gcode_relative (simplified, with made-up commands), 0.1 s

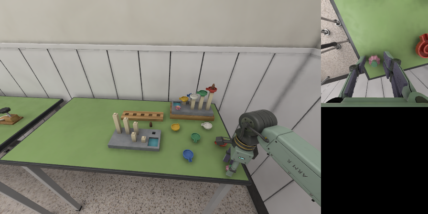R 488 -317 28, 0 0 -100, 87 -48 0, 47. Base. Camera 243 -8 530, 80 -8 -59, -10 -100 0

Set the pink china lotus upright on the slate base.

G91 G1 X0.0 Y0.0 Z-1.7
